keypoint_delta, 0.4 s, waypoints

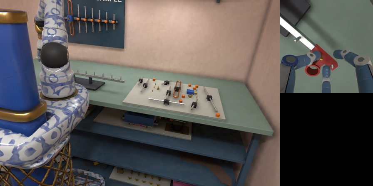R -575 388 1253, 0 100 -1, -100 0 4, 32, tips 0 -22 146, 22 12 147, -22 12 147. Base. Camera 500, 2 41 91, 100 -6 0

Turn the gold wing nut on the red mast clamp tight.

R507498510497500532505499468t500497501i500500500m499500500 B500500500
